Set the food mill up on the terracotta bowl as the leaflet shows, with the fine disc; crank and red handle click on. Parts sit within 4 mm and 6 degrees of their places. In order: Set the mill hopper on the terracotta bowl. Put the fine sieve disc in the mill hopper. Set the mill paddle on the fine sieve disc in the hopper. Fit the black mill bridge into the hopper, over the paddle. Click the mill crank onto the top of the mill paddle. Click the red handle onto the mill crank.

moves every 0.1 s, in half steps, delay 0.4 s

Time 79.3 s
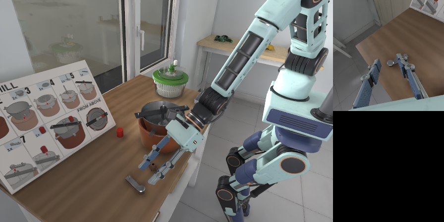C533 R497613348437567460445499583047e582488387

R490524495
R493518495e500522482
R496514495
hold
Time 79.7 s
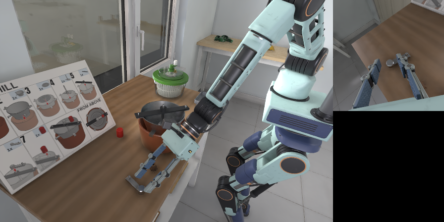C533 R495621346438567460445499583047e579495383

hold
hold
R500500500500500500460
R500500500500500500460
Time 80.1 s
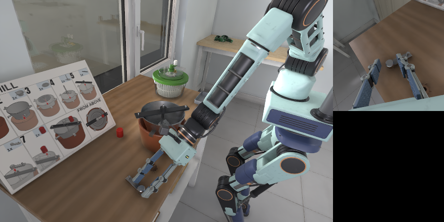C533 R493625345438567459445499583047e578500380

R500500500500500500460
R500500500500500500462
hold
hold
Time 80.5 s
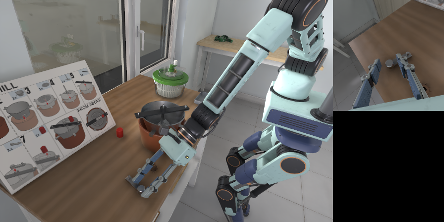C533 R493625345438567460445499583043e578500380

hold
hold
hold
hold
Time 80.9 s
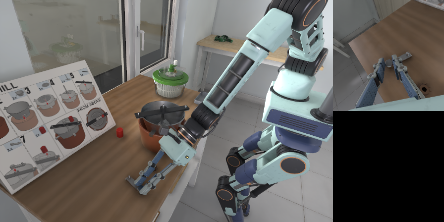C533 R493625345438567460445499583022e578500380

R500484503e510490496
R500466506e522478494
R504448510e530464498
R506438519e530454511
R508428533
R509422547
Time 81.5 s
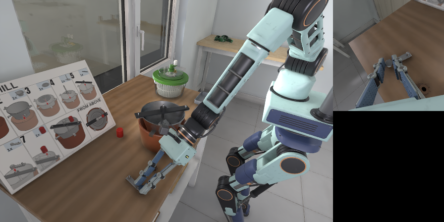C533 R493624346438567459445499583022e579499379

R513422558
R514428565
R515432569
R516436573
